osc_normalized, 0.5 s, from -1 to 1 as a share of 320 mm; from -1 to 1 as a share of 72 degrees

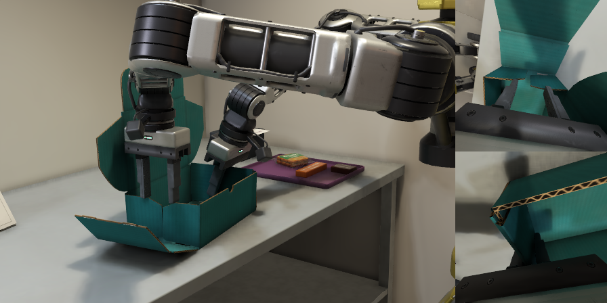R 517 -63 37, 38 2 -93, -4 100 0, 14. L 496 156 92, 1 0 -100, 100 1 1, 52. Base. Camera -148 971 406, 51 -83 -23, -86 -52 -3

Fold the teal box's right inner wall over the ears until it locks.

[-0.004, -0.011, -0.045, 0.001, 0.004, 0.002, 0.87, 0.000, 0.000, 0.000, 0.000, 0.000, 0.000, 0.05, 0.000, 0.000, 0.000]
